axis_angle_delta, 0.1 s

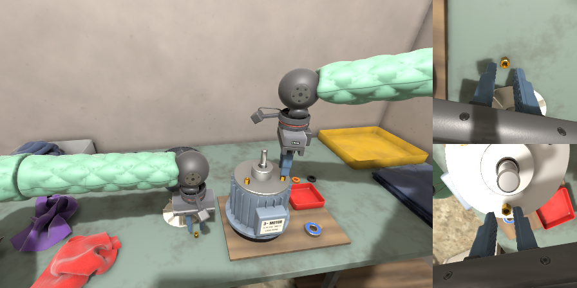R 504 -366 232, -1 0 -100, 88 -48 -1, 23. L 555 -128 47, 0 0 -100, 22 98 0, 23. Camera 146 -39 567, 81 -31 -50, -36 -93 0

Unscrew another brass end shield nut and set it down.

right position: 0.0 0.1 -0.1; rotation: -0.02 -0.05 -1.00 4.3
left position: 0.0 0.1 0.0
